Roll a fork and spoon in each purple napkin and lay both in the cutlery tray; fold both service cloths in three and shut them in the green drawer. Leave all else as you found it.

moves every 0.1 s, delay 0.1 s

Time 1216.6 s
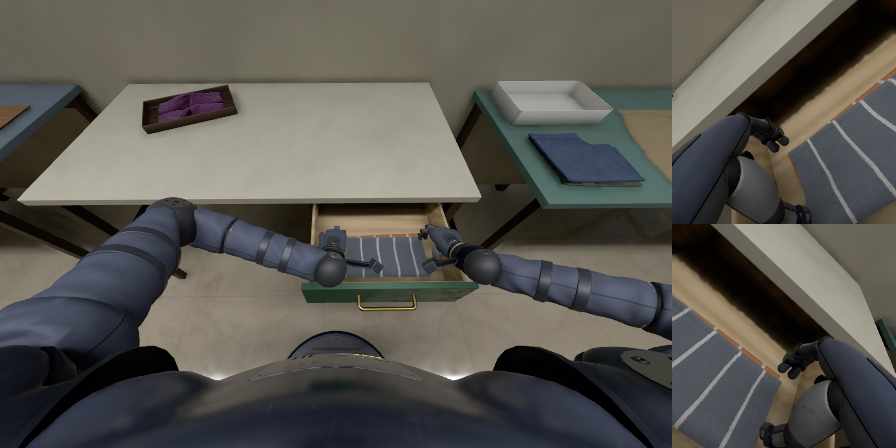C557 R572650330498599517489483598056t515512624i524583625m506583625r490541566l479539559e635570256 L504652329501599515494515401072t515497625i523410626m506410625r490460566l479461559e425586311 E500557

R499467506509500501500t500502500i500498500m500498500r500499500l500501500 L499469505508500500500t500498500i500501500m500502500r500499500l500500501e499486507
R499472504510500501500t500512499i500491499m500491499r500500499l500500499 L499471505507500500500t500502500i500499500m500498500r500500501l500500501e499489505
R498478502510500502500t500495501i501500500m500499501r500500501l500500501 L498474506507500500500e498490504
R498484501509500502500t500501500i500497500m500497500 L497475506508500499500t500498500i500504500m500503500e497489504
R498490500509500501500t500507500i500490500m500491500 L494477506507500499500t500497500i500502500m500503500e494488503
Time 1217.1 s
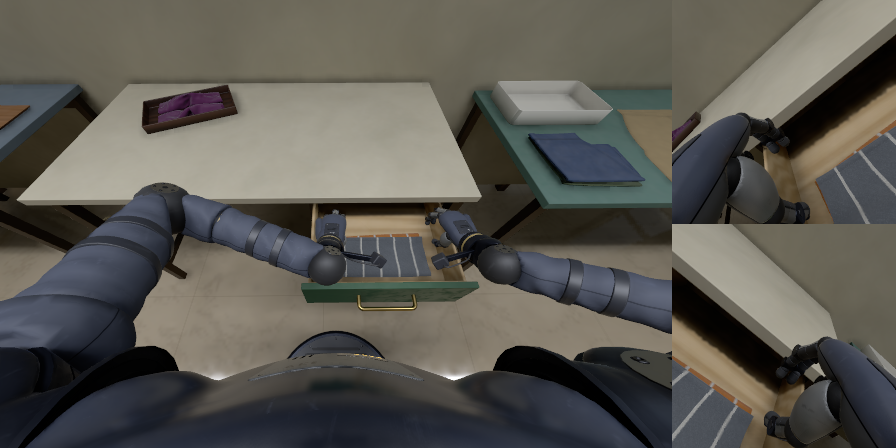C557 R571633333496594534490466593040t515521624i524576625m506577625r490540565l478539559e637564253 L503635332501596529494529405068t515494625i523411626m506411625r490460566l479461560e424579314 E500557

R498495498509500501500t500511500i500488500m500488500 L489479506505500500500t500487499i500506500m500507499r500500498l500500498e489487502
R498498496509501501500t500510500i500488500m500489500 L482480507504500500500t500501500i500499500m500501500r499500500l501500500
R497498495509501501500t500509500i500488500m500489500 L475480507504500500500t500490499i500507499m500506499r500500499l500500499
R496499493509500501500t500508500i500495500m500495500 L467481507505500500500t500504500i500500499m500499501r500500501l500500501
R495499492509500500500t500502500i500495500m500495500 L460482507505500500500e459478487
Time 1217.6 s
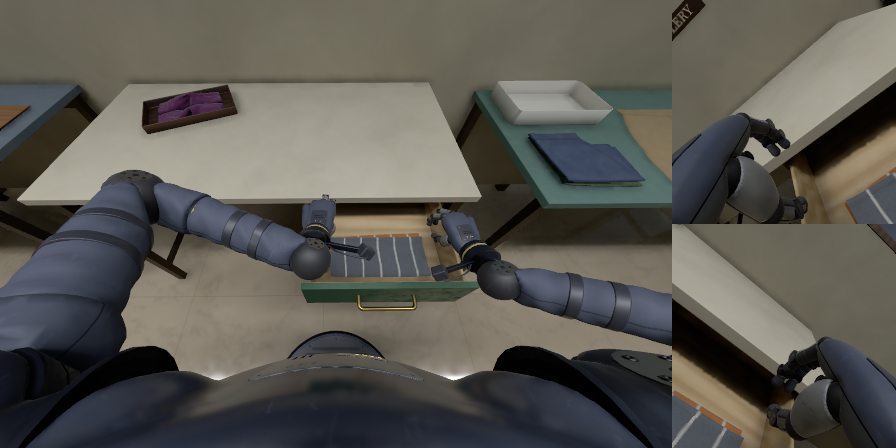C557 R569629333495586550492450586016t515531624i524562626m506563625r490540566l478539560e637565250 L495623336502592539494539408056t515488625i523416625m506417625r490460566l479461559e415572314 E500557

R495500491509501500500t500503500m500496500 L455484507504500500500i500497501e454475481
R495500489508501501500t500503499i499497499m500498499 L453485508503500500500i500499501m500499500
R496500489508500501500t501513496i498493498m500494498r500500498l501500498 L452487507503500500500
R495500488508500501500t500502500i500498500m500499500r500500501l501500500 L451489506504500499500e453481459
R495501488507501501500t500507498i500496499m500496499r500500499l500500499 L451490506504500500500
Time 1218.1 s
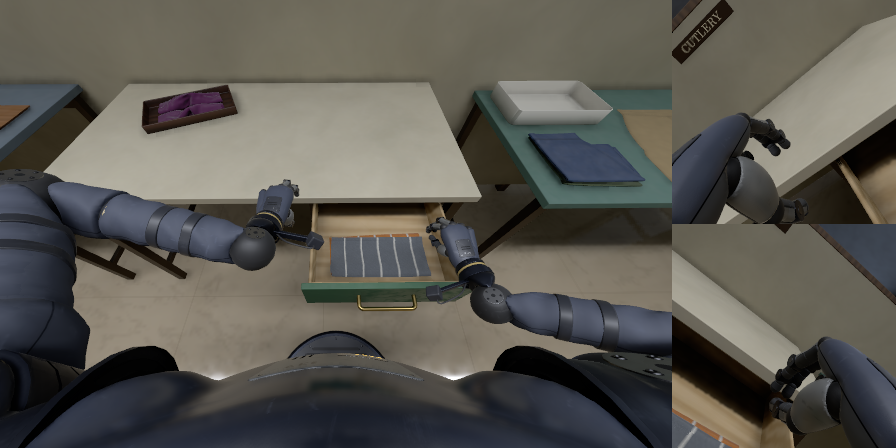C557 R567629328494577564493436577001t516539623i523555625m506557624r490540565l479539559e636569249 L470614341503589546494546411060t515490625i524416626m506416626r490460566l478461560e390560301 E500557

R496500488506500501500t499495502i501503501m500502501r500500501l500500501 L455491506503500500500
R498500492504500500500 L472495504
L491498501
R500501501
hold
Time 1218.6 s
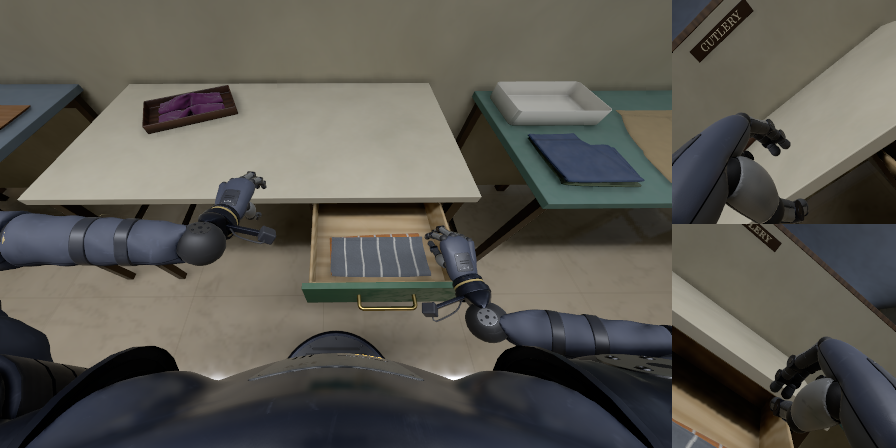C557 R565629323494570571494429570004t515538624i524556625m506557625r490540566l479539559e636572248 L452610344503587550494550414060t515490625i523416626m506416626r490460566l478461560e374554283 E500557

hold
hold
L499500500
R500500499
hold
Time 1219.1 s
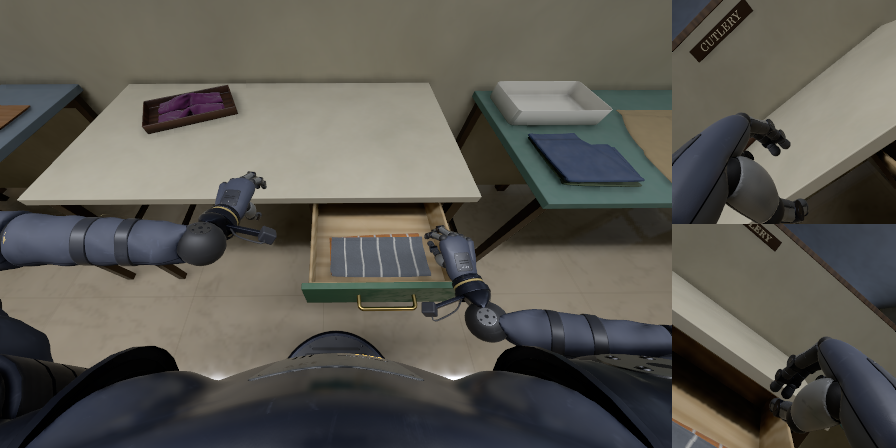C557 R565629324494571571494429570004t515537624i524556626m506557625r490540566l479539560e636572248 L452610344503587550494550414060t515490625i523416626m506416626r490460566l478461560e374554283 E500557

hold
hold
B496500500
B483500500
B468500500
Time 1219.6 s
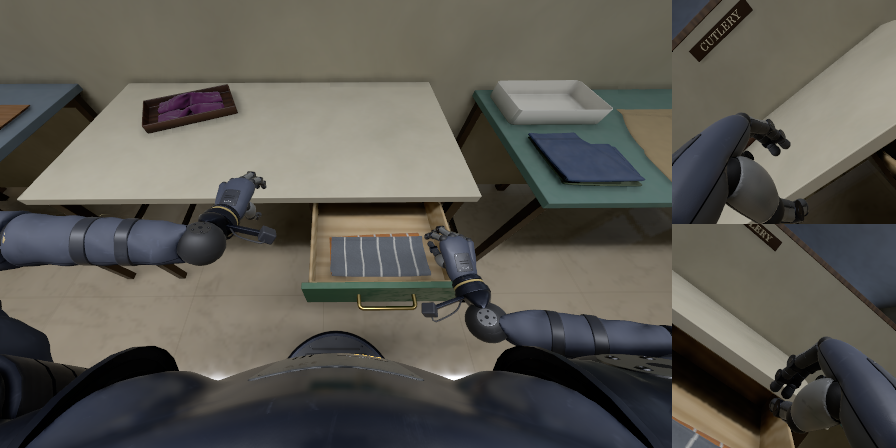C557 R565629323494571570494430571004t515537624i524556626m506557625r490540566l479539560e636572247 L452610343503587549494550413060t515490625i523416626m506416626r490460566l478461560e374554283 E500557

B460500499
B463500499
B476500499
hold
hold
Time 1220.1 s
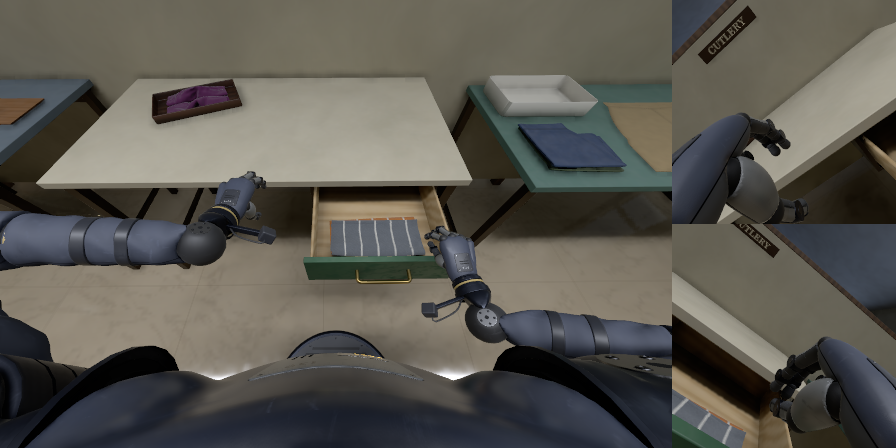C557 R565628324494570571494429570004t515537624i524556626m506557625r490540566l479539560e636573250 L452609344503586550494551414060t515491625i523416626m506416626r490460566l478461560e374554286 E500557

hold
hold
L500498495501500500500
L500499498
hold
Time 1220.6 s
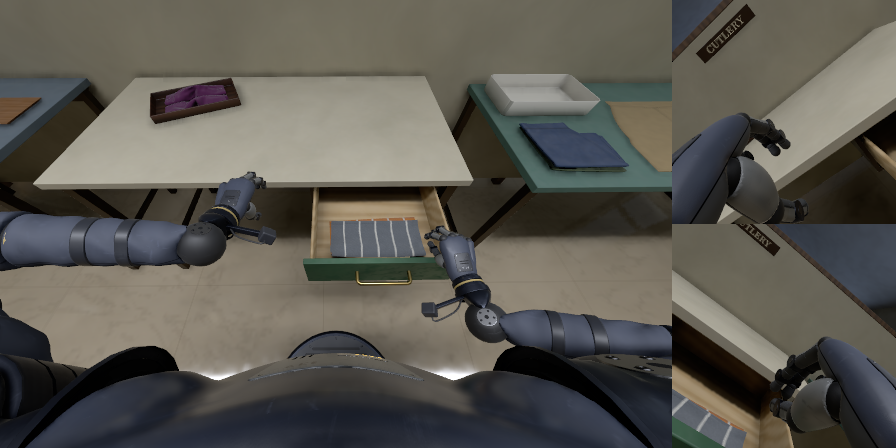C557 R565629324494571571494429570004t515537624i524556626m506557625r490540566l479539560e636572249 L452610344503586550494550414060t515491625i523416626m506416626r490460566l478461560e374554284 E500557

R500501502
hold
hold
R492503487503501500500t500501500i500499500m500499500
R484507476506501501500
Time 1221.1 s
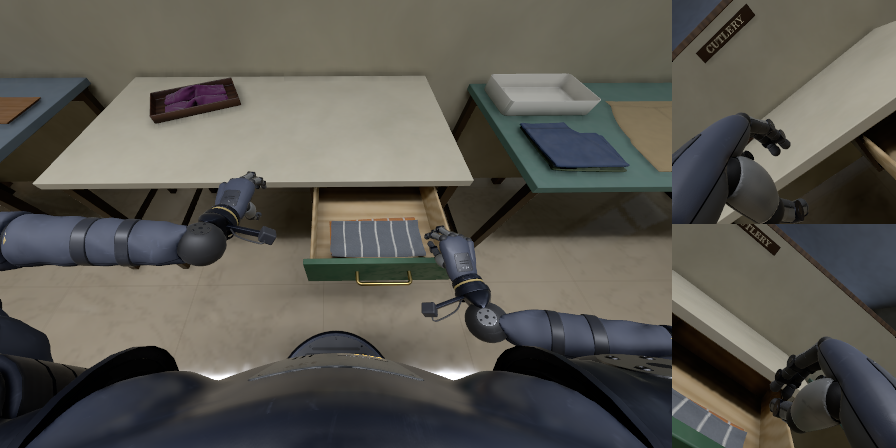C557 R565629323494570571494429570004t515537624i524556626m506557625r490540566l479539560e636572248 L452610344503586550494550414060t515491625i523416626m506416626r490460566l478461560e374554283 E500557

R482509474507501501500
R482510476507501501500
R482512481507501501500
R482513486506501500500
R482515490506502500500
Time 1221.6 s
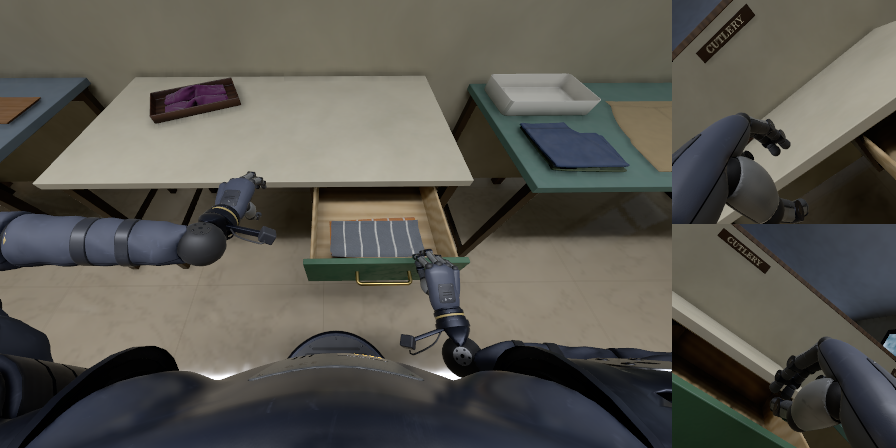C557 R555634311495560580496420560003t515538624i524555626m506556625r490540566l479539560e630586245 L452610344503586550494550414060t515491625i523416626m506416626r490460566l478461560e374554283 E500557

R481517493505502500500
R481518495505501500500
R482520496505501501500
R484521497505501501500e479523502
R486520498505502500500e479521503
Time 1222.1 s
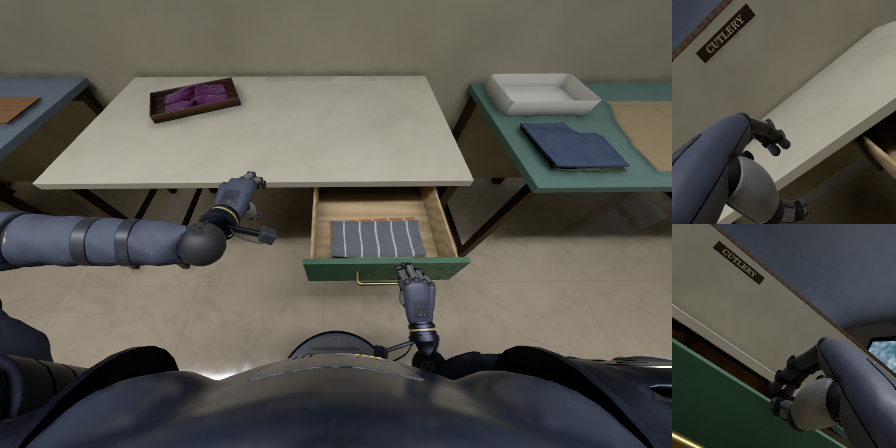C557 R545644307497551586498414551002t515538624i524555626m506556625r490540566l479539560e619602244 L452610344503587550494550414060t515491625i523416626m506416626r490460566l478461560e374554283 E500557

R489519500504502500500
R491519501503501500500
R493518503503501500500
R495516505503501500500
R497510504
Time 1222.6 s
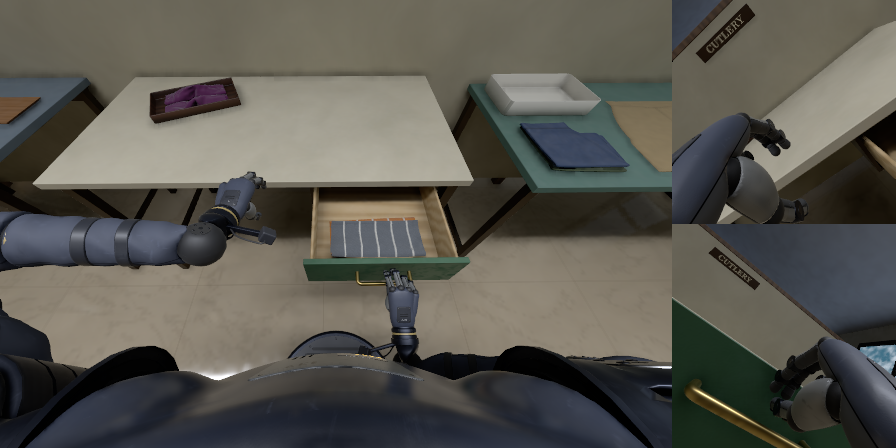C557 R539654308499544590500410544002t515538624i524555626m506556625r490540566l479539560e608612245 L452610344503587550494550414060t515491625i523416626m506416626r490460566l478461560e374554283 E500557

R499503501500501500500
hold
hold
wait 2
R501501500
hold
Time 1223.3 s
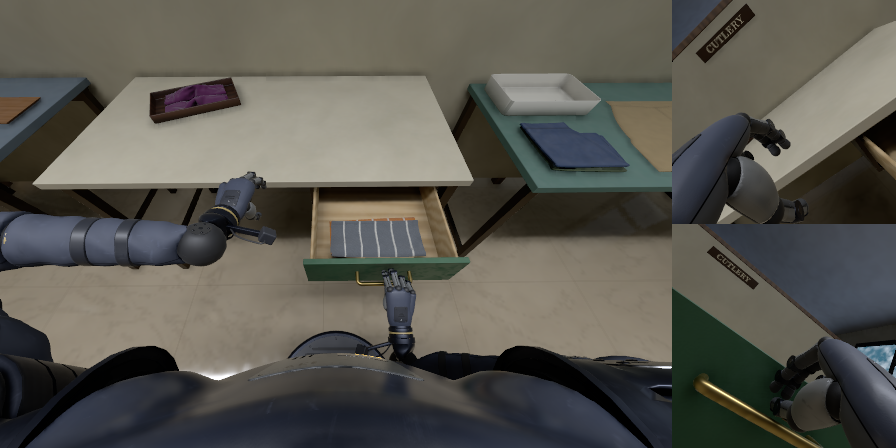C557 R539656309500544590500410544002t515538624i524555626m506556625r490540566l479539560e606614245 L452610344503587550494550414060t515491625i523416626m506416626r490460566l478461560e374554283 E500557

hold
R500500501
hold
R500500500
R500500501
R500500504
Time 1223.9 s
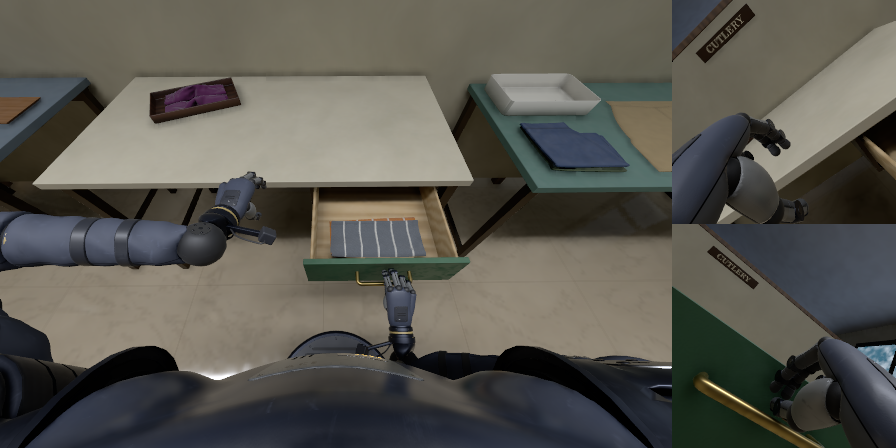C557 R539656309500544590500410544002t515538624i524555626m506556625r490540566l479539560e606614245 L452610344503587550494550414060t515491625i523416626m506416626r490460566l478461560e374554283 E500557

R500500507
R500500508
R499500510
R500500513i500503501
R500501517i501506502
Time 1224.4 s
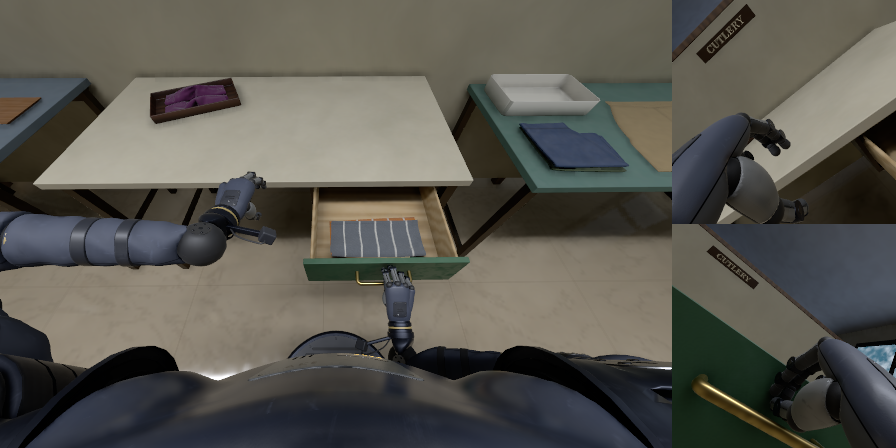C557 R539656313500544590500410544000t515538624i523550624m506553623r490540566l479539560e605614247 L452610344503586550494550414060t515491625i523416626m506416626r490460566l478461560e374554284 E500557

R501502521i502508503m501505503
R501502524i502510503m501506504
R501502525i502511503m501507504
R501502525i502512504m501508504
R501501526i503512504m501509504
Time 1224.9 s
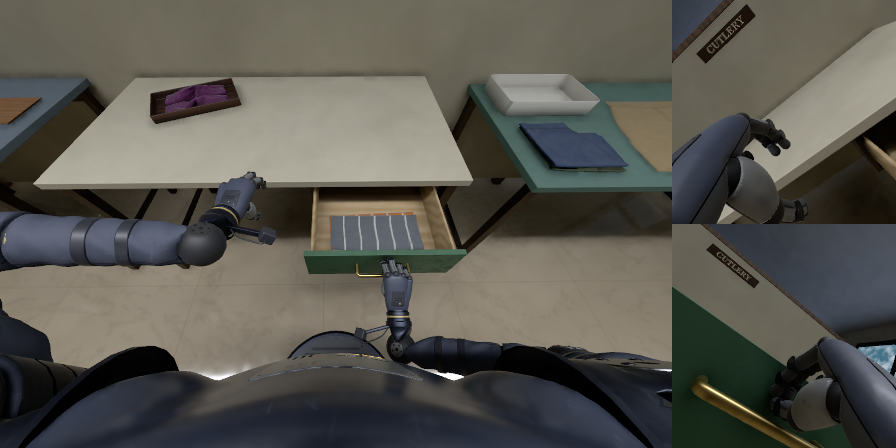C557 R539656320500544590500410544000t515538624i523551623m506552623r490540566l479539560e605614250 L452610344503586550494550414060t515491625i523416626m506416626r490460566l478461560e374554284 E500557

R501501527i503513504m501509504
R500501529i503514504m501510505e497499516
R500501529i503514504m501510505
R500500530i503515505m501511505
R500500531
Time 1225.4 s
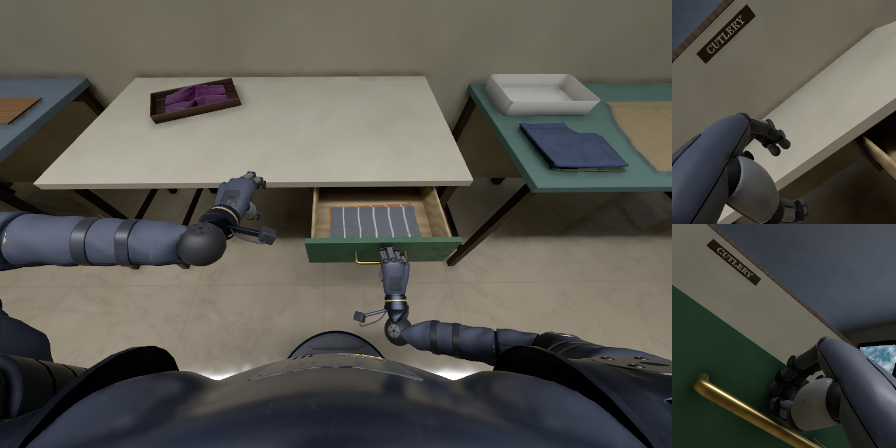C557 R539656330500544590500410544000t515538624i523553624m506554624r490540566l479539560e603614255 L452610344503586550494550414060t515491625i523416626m506416626r490460566l478461560e374554284 E500557

R500499533i504515504
R500499534i504515504m501510504
R500499535i504516503
R500499535
R500498536i504516503m500510503
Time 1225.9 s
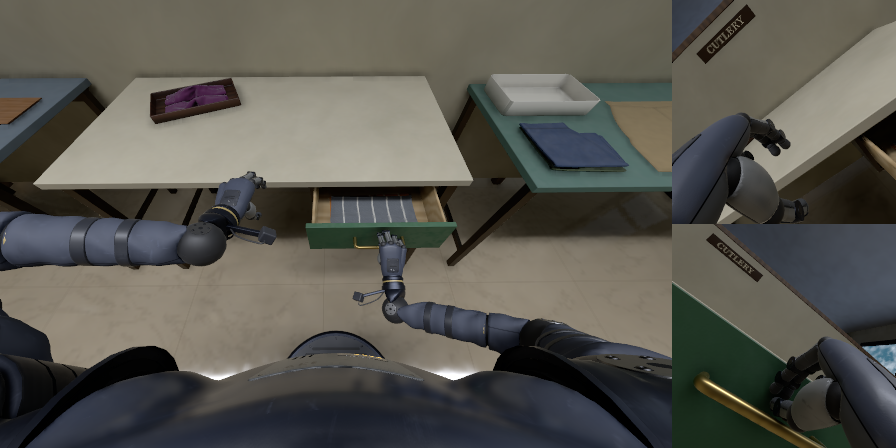C557 R539656343500544590500410544002t515538624i523554625m507556626r490540566l479539560e601614261 L452610344503586550494550414060t515491625i523416626m506416626r490460566l478461560e374554284 E500557

R500498538
R500498539i504516504
R500498540
R500498541e488497523
R500498542
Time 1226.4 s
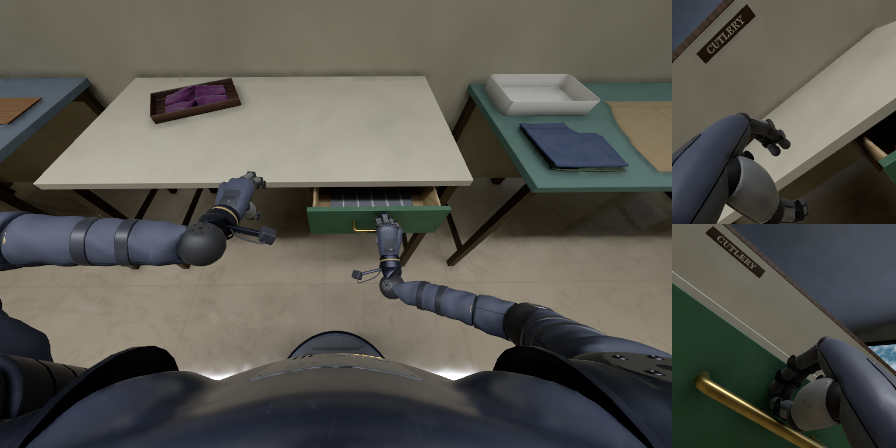C557 R539657360500544590500410544003t515538624i524555625m506557625r490540566l479539560e596614268 L452610344503586550494550414060t515491625i523416626m506416626r490460566l478461560e374554284 E500557

R500498543i504516503
R500498544m501508503
R501498545i504516503m501507503
R501498537
R501498522i503517504
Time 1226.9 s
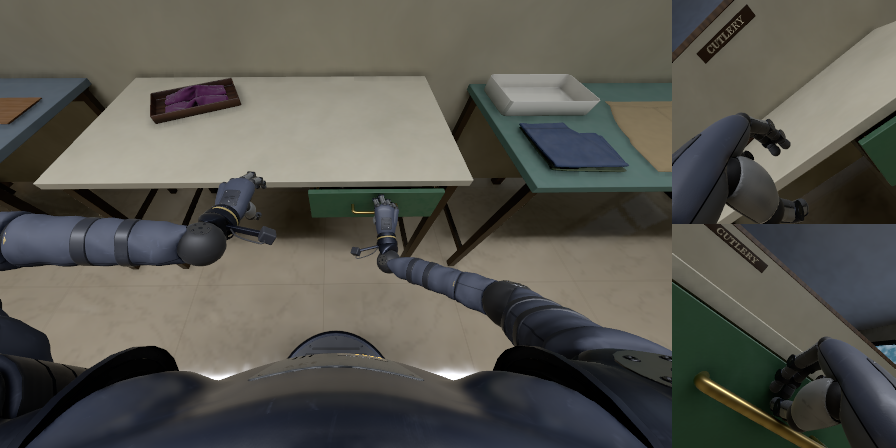C557 R539657379500544590500410544003t515538624i524556625m506557625r490540566l479539560e588613279 L452610344503586550494550414060t515491625i523416626m506416626r490460566l478461560e374554284 E500557

Ri503516504
R501497507m500506503
hold
R501497509m500505502
R501497511
R501497513m501505502
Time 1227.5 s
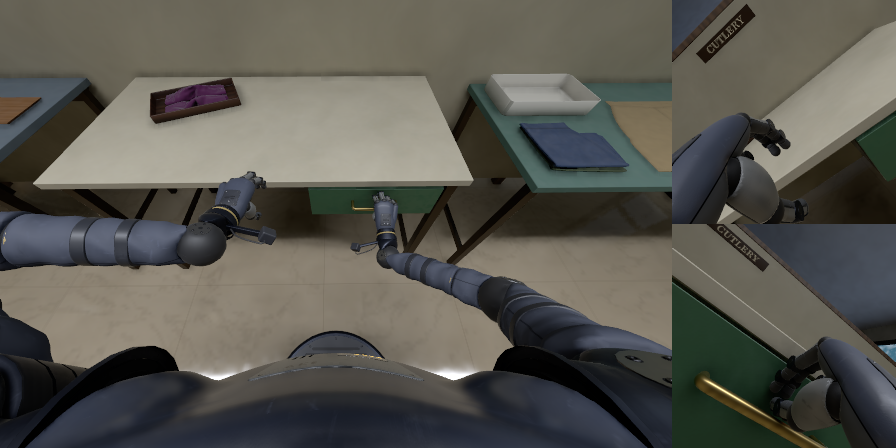C557 R539657381500544590500410544003t515538624i524556626m506557626r490540566l479539560e586613281 L452610344503586550494550414060t515491625i523416626m506416626r490460566l478461560e374554283 E500557

R501497514m501505502
R501497514
R501497514m500504502
R501497514
R501496514
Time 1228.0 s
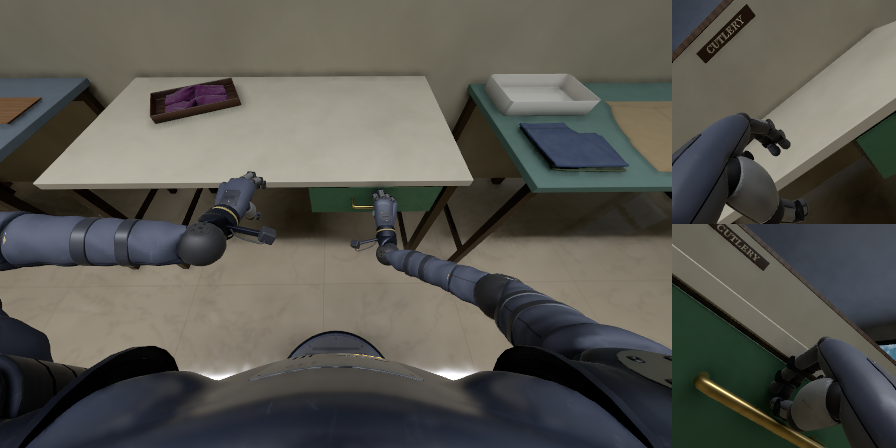C557 R539656384500544590500410544003t515538624i524555625m506557626r490540566l479539560e585612283 L452610344503586550494550414060t515491625i523416626m506416626r490460566l478461560e374554284 E500557

R501497513i503518503
Rm501505502
Ri504520504
hold
Ri504520504
hold
R501498510i504521504m501506503
R501497512
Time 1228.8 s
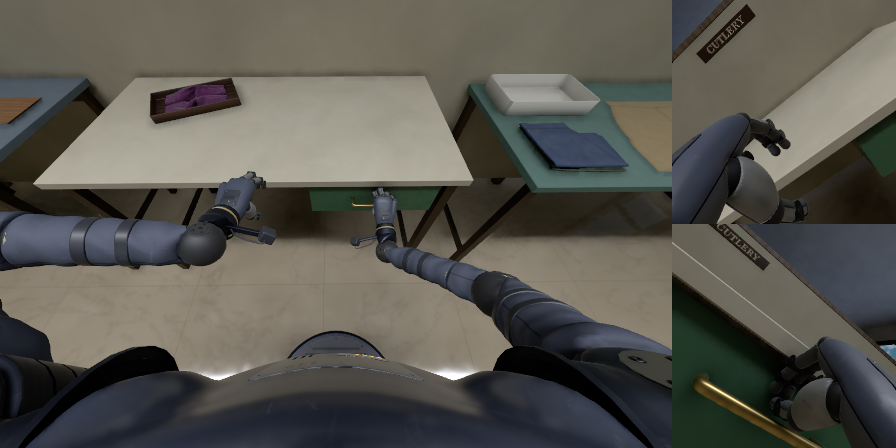C557 R539656385500544590500410544001t515538624i523554624m506555625r490540566l479539560e584612284 L452610344503586550494550414060t515491625i523416626m506416626r490460566l478461560e374554284 E500557

R501498513m501507503
Ri505522505
Ri505523505m501509504
Ri505524505
hold
Ri505525505m501510504
R501498510i505526505
R501497505m501511504
R501496499i506526504
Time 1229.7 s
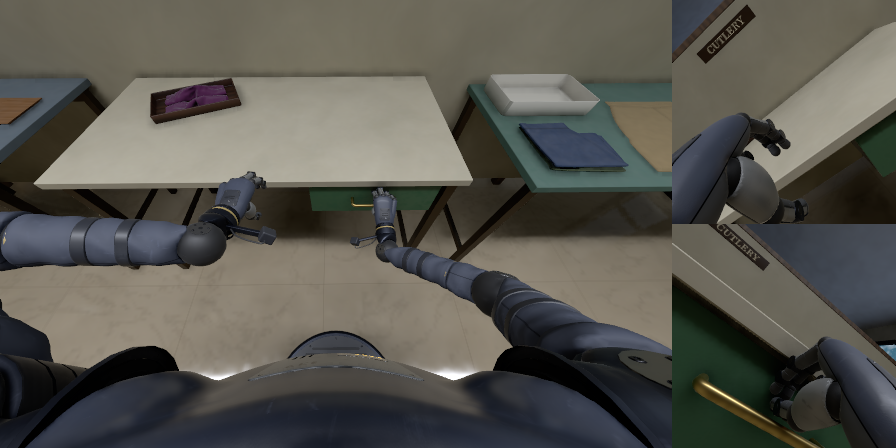C557 R539656386500544590500410544001t515538624i523554625m506555625r490540566l479539560e584612284 L452610344503586550494550414060t515491625i523416626m506416626r490460566l478461560e374554284 E500557

R501494493m500508503
R502493487500500500500t500492500i503530501m499513501
R502492482498499500500t500491500i502523499m499503498
R503492477496499500500i498503498m500498497e524495488
R503489474496499500500i497494499e525493487
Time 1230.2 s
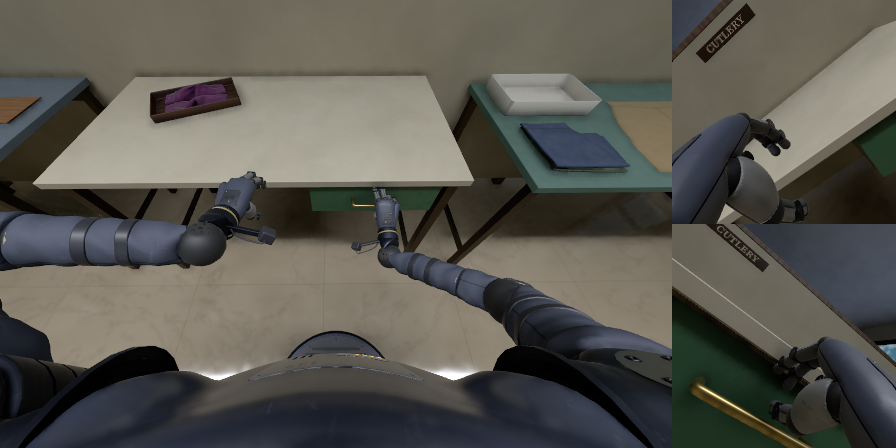C557 R539654378500546589500411546029t515532624i527584628m506570628r490540566l479539560e590612278 L452610344503587550494550414060t515491625i523416626m506416626r490460566l478461560e374554283 E500557

R504490472495499500500i497484499m500497499e524494485
R504488473495499500500i498484498
R505486475495499500500t500489500i499499498m500510499
R506484477495498499500t500481500i499513499m500519500
R507481478494498499500t500483500i500515500m500517500
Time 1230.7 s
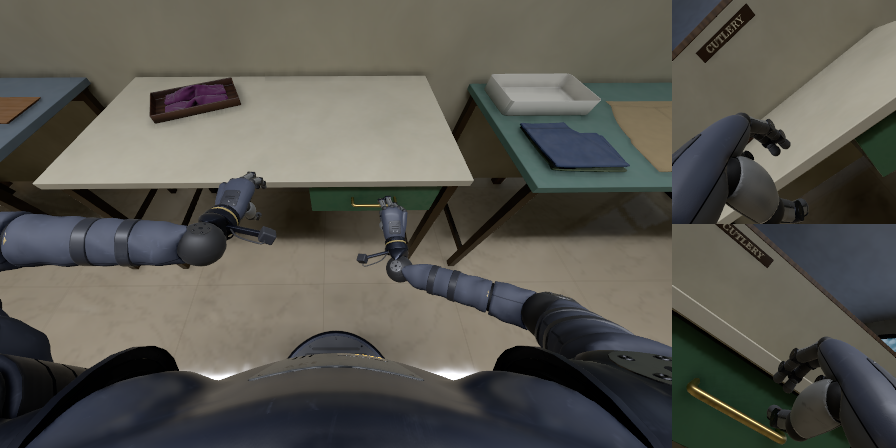C557 R541647364498554584499416554026t515527624i524569625m506567625r490540566l479539560e604608270 L452610344503587550494550414060t515491625i523416626m506416626r490460566l478461560e374554283 E500557

R509479478493498500500m500510500
R511476478494498500500
R512475478494498499500e526476491
R512475479493498499500
R512475481493498500500
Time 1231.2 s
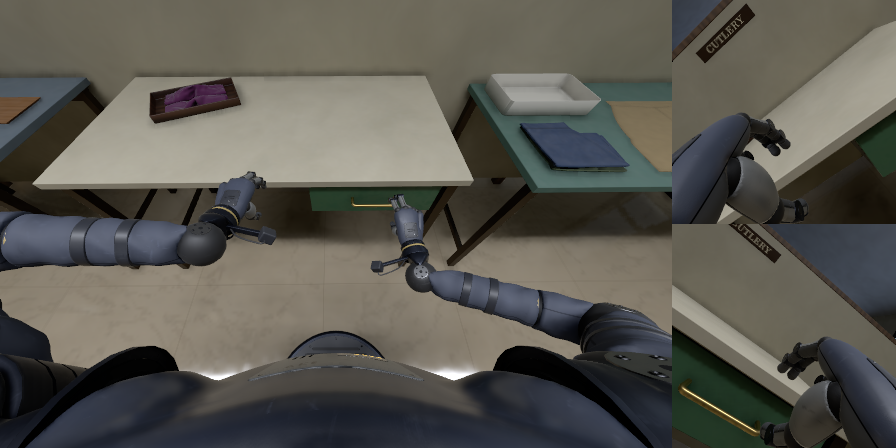C557 R546635351496564577496423564059t515510624i524584625m506584625r490540566l479539560e618598264 L452610344503586550494550414060t515491625i523416626m506416626r490460566l478461560e374554283 E500557

R511477484494498500500
R510481487494498500500
R508485490493498499500
R506489494493498499500
R503493497495499500500
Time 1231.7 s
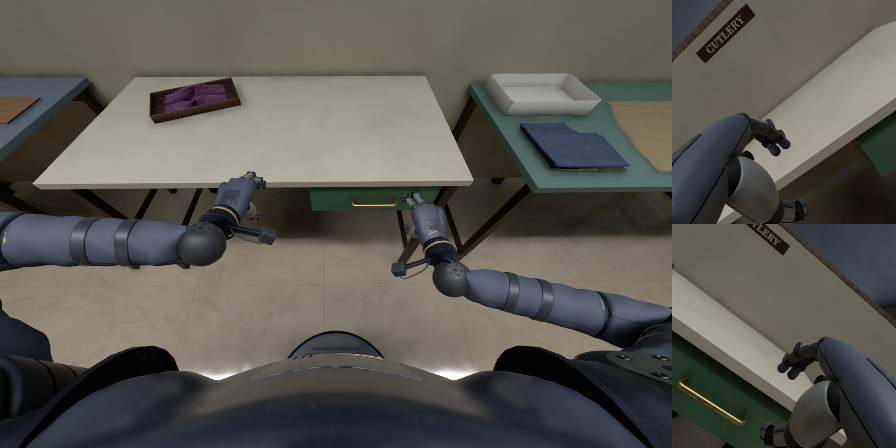C557 R552624342494574567492432573059t515510624i524584625m506585625r490540566l479539560e628585259 L452610344503586550494550414060t515491625i523416626m506416626r490460566l478461560e374554283 E500557

hold
hold
R500500500
hold
hold
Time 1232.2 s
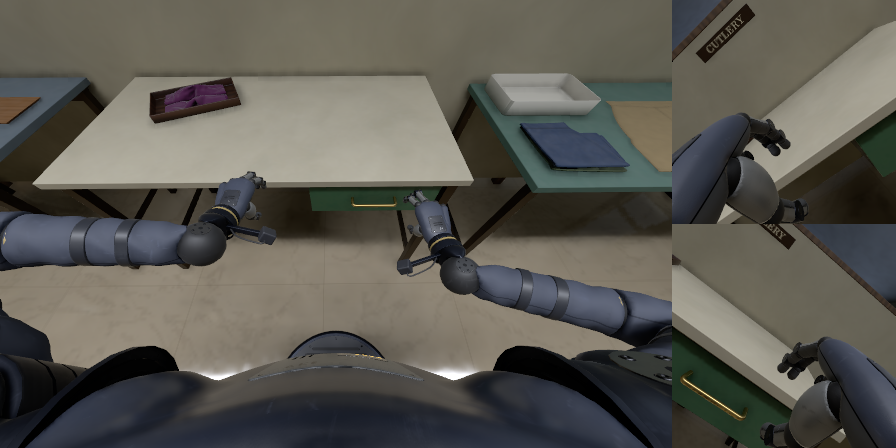C557 R553623341493576564492436576059t515510624i524584625m506585625r490540566l479539560e630582259 L452610344503587550494550414060t515491625i523416626m506416626r490460566l478461560e374554283 E500557

hold
hold
hold
hold
hold
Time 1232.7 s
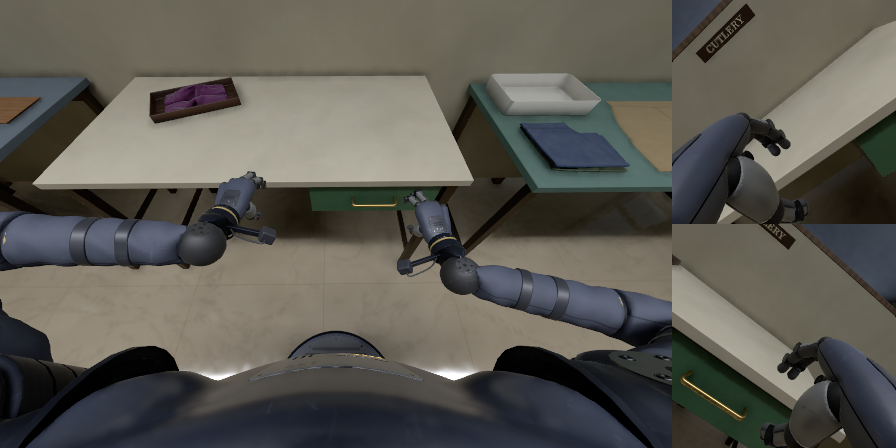C557 R553623341493576564492435576059t515510624i524584625m506585625r490540566l479539560e630582259 L452610344503586550494550414060t515491625i523416626m506416626r490460566l478461560e374554283 E500557

done
